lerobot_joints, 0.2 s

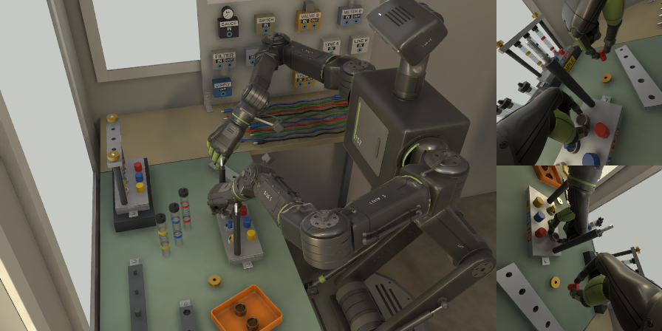R joints 87 64 -91 130 -128 59 -156, 452 -194 98, 27 -21 -94, 70 71 4, 3, tips 16 33 125, 16 57 126, 7 45 64, -10 42 57, -22 41 52. L joints 90 23 -104 105 55 -48 60, 465 -52 39, -2 -8 -100, -77 64 -4, 11, tips 16 -28 124, 16 -65 125, 6 -45 63, -10 -43 56, -22 -42 51. Torso joints 366. Base. Camera 625 874 959, -18 -76 -63, -97 24 0
{"right_j1.pos": 86.5, "right_j2.pos": 63.8, "right_j3.pos": -90.6, "right_j4.pos": 129.9, "right_j5.pos": -127.6, "right_j6.pos": 58.9, "right_j7.pos": -155.6, "right_grip.pos": 3, "right_thumb_x.pos": 15.8, "right_thumb_y.pos": 32.9, "right_thumb_z.pos": 125.1, "right_index_x.pos": 16.3, "right_index_y.pos": 56.7, "right_index_z.pos": 126.2, "right_middle_x.pos": 6.5, "right_middle_y.pos": 44.7, "right_middle_z.pos": 64.3, "right_ring_x.pos": -9.9, "right_ring_y.pos": 42.3, "right_ring_z.pos": 57.4, "right_little_x.pos": -21.6, "right_little_y.pos": 41.1, "right_little_z.pos": 52.1, "left_j1.pos": 89.8, "left_j2.pos": 22.6, "left_j3.pos": -103.8, "left_j4.pos": 104.8, "left_j5.pos": 54.8, "left_j6.pos": -47.9, "left_j7.pos": 59.7, "left_grip.pos": 12, "left_thumb_x.pos": 16.4, "left_thumb_y.pos": -28.5, "left_thumb_z.pos": 124.4, "left_index_x.pos": 15.8, "left_index_y.pos": -65.0, "left_index_z.pos": 125.2, "left_middle_x.pos": 6.5, "left_middle_y.pos": -44.6, "left_middle_z.pos": 63.0, "left_ring_x.pos": -10.3, "left_ring_y.pos": -42.9, "left_ring_z.pos": 55.7, "left_little_x.pos": -22.0, "left_little_y.pos": -41.8, "left_little_z.pos": 51.1, "t1.pos": 366.1, "forward.pos": 0.0, "left.pos": 0.0, "turn_left.pos": 0.0}

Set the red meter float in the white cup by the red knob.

{"right_j1.pos": 86.5, "right_j2.pos": 63.8, "right_j3.pos": -90.6, "right_j4.pos": 129.9, "right_j5.pos": -127.6, "right_j6.pos": 58.8, "right_j7.pos": -155.6, "right_grip.pos": 0, "right_thumb_x.pos": 16.6, "right_thumb_y.pos": 41.9, "right_thumb_z.pos": 122.9, "right_index_x.pos": 17.8, "right_index_y.pos": 47.0, "right_index_z.pos": 123.2, "right_middle_x.pos": 6.5, "right_middle_y.pos": 44.8, "right_middle_z.pos": 64.3, "right_ring_x.pos": -10.0, "right_ring_y.pos": 42.5, "right_ring_z.pos": 57.3, "right_little_x.pos": -21.2, "right_little_y.pos": 41.1, "right_little_z.pos": 52.0, "left_j1.pos": 89.7, "left_j2.pos": 22.7, "left_j3.pos": -103.8, "left_j4.pos": 104.8, "left_j5.pos": 54.7, "left_j6.pos": -47.7, "left_j7.pos": 59.7, "left_grip.pos": 0, "left_thumb_x.pos": 16.4, "left_thumb_y.pos": -32.5, "left_thumb_z.pos": 123.4, "left_index_x.pos": 15.8, "left_index_y.pos": -61.0, "left_index_z.pos": 124.2, "left_middle_x.pos": 6.5, "left_middle_y.pos": -44.6, "left_middle_z.pos": 62.9, "left_ring_x.pos": -10.6, "left_ring_y.pos": -42.4, "left_ring_z.pos": 56.1, "left_little_x.pos": -21.2, "left_little_y.pos": -40.9, "left_little_z.pos": 51.9, "t1.pos": 366.1, "forward.pos": 0.0, "left.pos": 0.1, "turn_left.pos": 0.0}
